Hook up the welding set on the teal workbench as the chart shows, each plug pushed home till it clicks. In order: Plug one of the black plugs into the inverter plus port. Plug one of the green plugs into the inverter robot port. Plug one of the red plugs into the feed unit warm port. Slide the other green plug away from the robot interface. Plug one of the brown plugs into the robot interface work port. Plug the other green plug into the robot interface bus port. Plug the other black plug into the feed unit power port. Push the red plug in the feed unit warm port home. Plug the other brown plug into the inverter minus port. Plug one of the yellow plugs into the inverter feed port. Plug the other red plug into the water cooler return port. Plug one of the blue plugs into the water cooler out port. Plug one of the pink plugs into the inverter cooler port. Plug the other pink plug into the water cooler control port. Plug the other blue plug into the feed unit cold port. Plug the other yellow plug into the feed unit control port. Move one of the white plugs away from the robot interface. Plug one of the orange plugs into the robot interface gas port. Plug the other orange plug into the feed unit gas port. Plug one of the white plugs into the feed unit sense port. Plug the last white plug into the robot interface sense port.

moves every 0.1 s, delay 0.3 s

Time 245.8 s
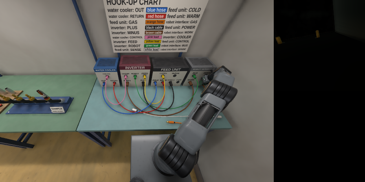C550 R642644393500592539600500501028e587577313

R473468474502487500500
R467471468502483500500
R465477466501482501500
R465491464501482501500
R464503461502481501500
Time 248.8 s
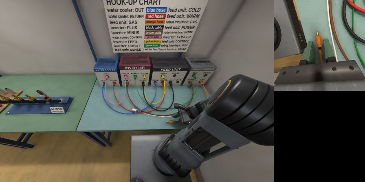C550 R559646311446584503505500600024e550537272

R499513500
R500507500
hold
R501501500500500500472
hold
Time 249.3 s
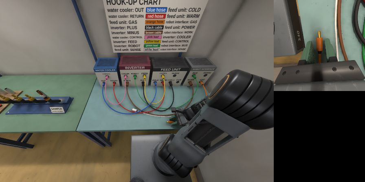C550 R558654310446584497494500600028e555539279

hold
hold
hold
hold
hold
hold
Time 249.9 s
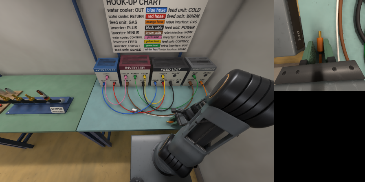C550 R558654309446584496494500600019e556539280

R500499500
R501488500500501500500
R504477501500502499500
R508477511500508498500
R512483523500514497500
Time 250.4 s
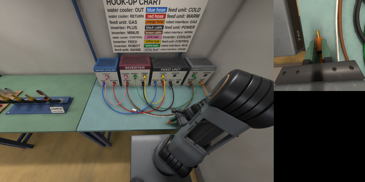C550 R558653309446584497494500600014e556539279

R511488527500517497500
R509490525500518496500
R508492524500518496500
R509492525499519497500
R510493525499519498500
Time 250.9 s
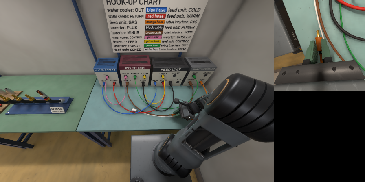C550 R563644319451587508517500599014e550537273

R510494525500518499500
R511496525500518499500
R511496525500519499500
R512497525500518500500
R512498526501518501500
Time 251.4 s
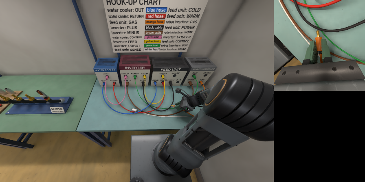C550 R569640333461589522550500587014e549537273

R513499526501518501500
R513499525502518501500
R513501526502519501500
R512502525502519501500
R513502525502518501500
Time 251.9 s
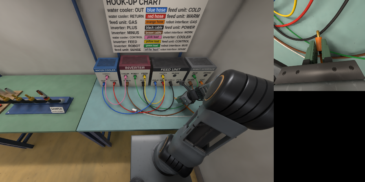C550 R576639347471589535577500564014e552538278

R514502525503518501500
R514503525504518501500
R514503525504518501500
R514503525503518501500
R513503524503517500500
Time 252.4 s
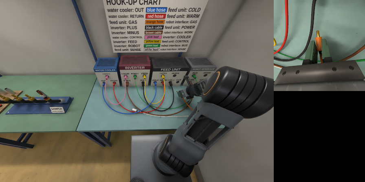C550 R583640361484587547594500533014e555540284

R509504523503513500500
R506505521502508500500
R503503513501504500500
hold
hold
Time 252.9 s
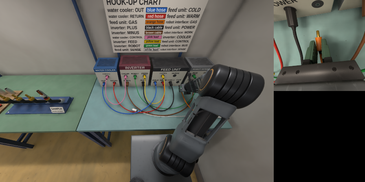C550 R589643375498584554600500504014e558544292

hold
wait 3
R501500499
hold
hold
hold
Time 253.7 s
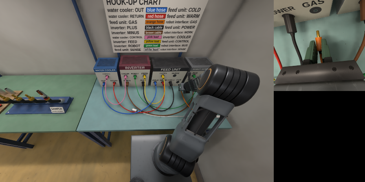C550 R590643377499584555600500502014e558545294

R500500507
R500500514
R501500517500499500500
R501499516
R501499516
R501499516
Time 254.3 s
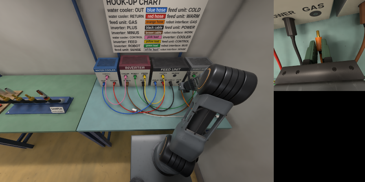C550 R590643379499584554600500502014e559546296

R501501513
R500502509
R500501507
R501501508
R501502510500500500500
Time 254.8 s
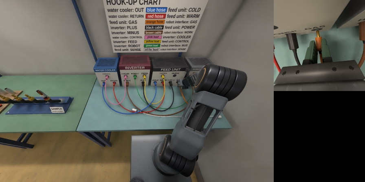C550 R591643388498584555600500503014e560549301

R501501510500500500515
R501501508500500499505
hold
hold
R500500499500501500500
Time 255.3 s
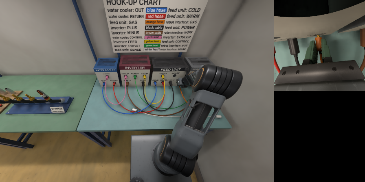C550 R591644391497584554600501504014e561551304

R500501495498501500500
R500503493497501500500
R500502494498501500500
hold
hold
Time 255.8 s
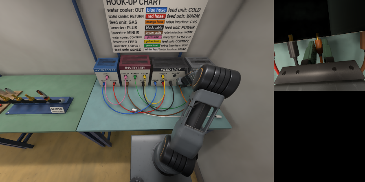C550 R591644392499585553600500503019e561551304

R500500500500500500481
hold
hold
hold
hold
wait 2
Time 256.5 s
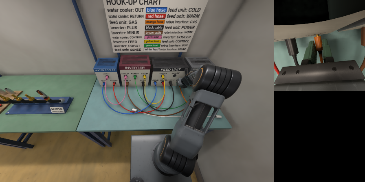C550 R591645390499586552600500502016e561551304

hold
R500499500497500500500
R500498500494500500500
R500499503495500500500
R500499506498500500500
R500500510
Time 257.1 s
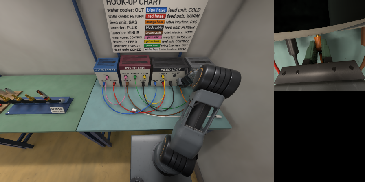C550 R591644390499587549600500502014e561551304

R500500514
R501500513
hold
R500500511
hold
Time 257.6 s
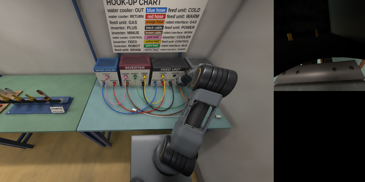C550 R591644392498590544600500503014e561552307

R500500510
R500500504
R501500499502500499514
R501500497501500500500
hold
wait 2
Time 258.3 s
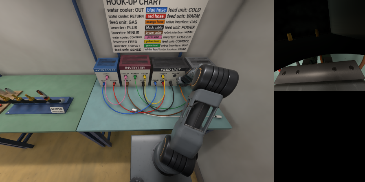C550 R591644391499589546600500502014e561552305

hold
R500498499
R501488496500501500500
R503478492500503500500
R510480483499509500497
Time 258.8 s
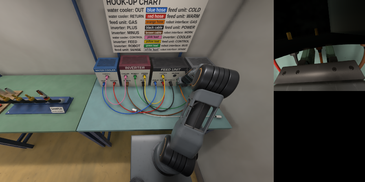C550 R591644391499589546600500502028e561552305

R518487477499515500500
R521491473499518500500
R521493472499518500500
R522494471499518500500
R522495471499519500500
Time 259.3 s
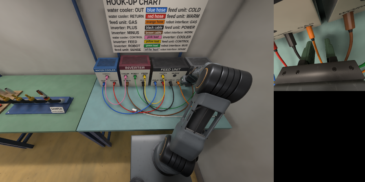C550 R596636382506589545599500486028e559547298

R521498470499519500500
R521501469499518500500
R522503468499519500500
R521505468499519501500
R521506468499518501500
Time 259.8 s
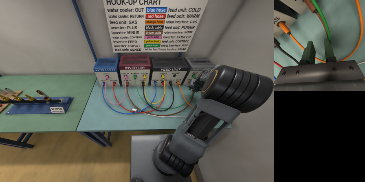C550 R608633366521590539588500452025e557542288

R521507468499518500500
R521508467499518500500
R521507467499519501500
R521507467499519501500
R521507468499518500500
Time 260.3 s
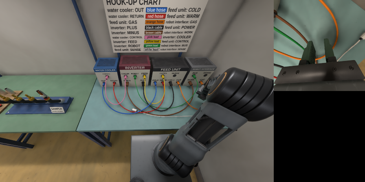C550 R620636348532591528566500425025e558541283

R520508469500518500500
R520508471500519501500
R520508474499519501500
R520509479499518501500
R520509485500518500500
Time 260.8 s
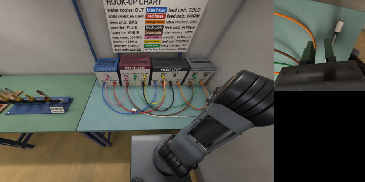C550 R631641330538591515535501406025e561541281

R519508490500518500500
R515507494500515501500
R511505497500510500500
R506502499500506500500
hold
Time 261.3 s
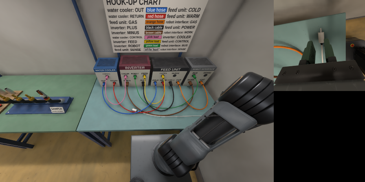C550 R642645321539592501501501400025e569544282

hold
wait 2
R498507500
R496515499500499499500
R497516499
R498514500
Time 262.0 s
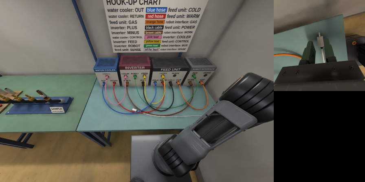C550 R644646321539592498494501400025e571545284

R499513500
R499510500
R500506500
hold
hold
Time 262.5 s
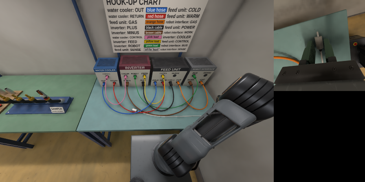C550 R643654320540592499495501400025e574548286

R500500500500500500475
hold
hold
hold
hold
hold
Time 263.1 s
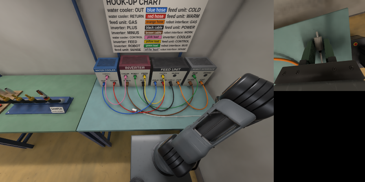C550 R643655320540592499495501400022e575548287

R500498500
R500487499
R500474498
R501461501499500497500
R503452507499500495500
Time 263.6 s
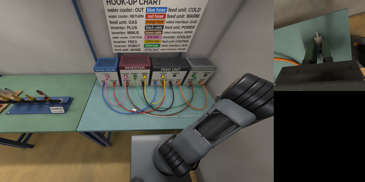C550 R643654320539592498495501400016e574548287

R505448510500498493500
R506446509500496492500
R506446506500494491500
R507446505500491491500
R507445505500490490500
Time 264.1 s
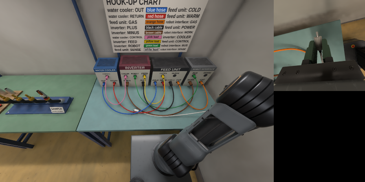C550 R644630323547588499497501400016e564542280

R507445505500490490500
R507446504501490490500
R507446503502490490500
R505446503502490490500
R505444503503490490500
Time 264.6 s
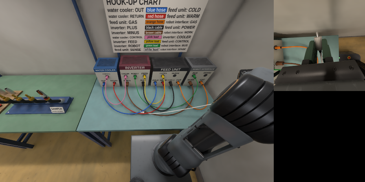C550 R648600326562578509515500401016e553537272

R505444502503490490500
R504444501503491489500
R502444501504491489500
R502445500505491490500
R502445500505491490500
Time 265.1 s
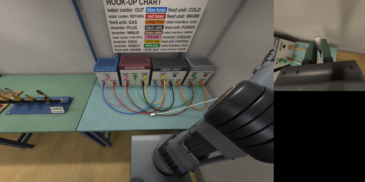C550 R651569328572564526533500406016e546536266

R502446500505492489500
R501444499505492489500
R501444499505491490500
R501447500506491491500
R501452500506493492500
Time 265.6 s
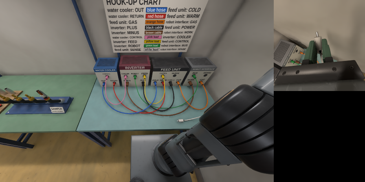C550 R652539328578546543548500412016e543535264

R500462500504496494500
R500473500502498497500
R500479500
R500481500
R500481500
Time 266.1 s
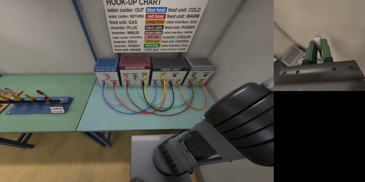C550 R653513328577531556559500419016e546536265

R500481500
R500481500
R500483500
R500490500
R500497500
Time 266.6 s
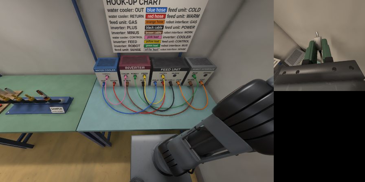C550 R653502327577531556559501419016e552537268

R500499500
hold
hold
hold
hold
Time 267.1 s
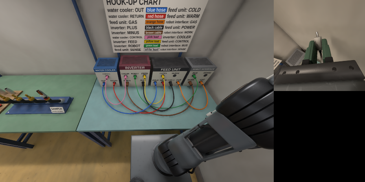C550 R653499327577531556559501419016e556537270

R496510501
R489521504500499500500
R478526508500497500500
R470527513499496500500
R462523518499494500500
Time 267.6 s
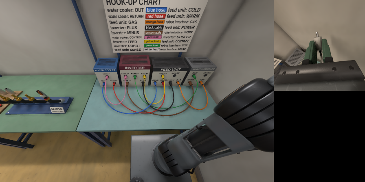C550 R652502328577531556559501419016e554537269

R457521520500493501500
R457522520499492502500
R458526520498490502500
R461533518496489504500
R465538515494489506500
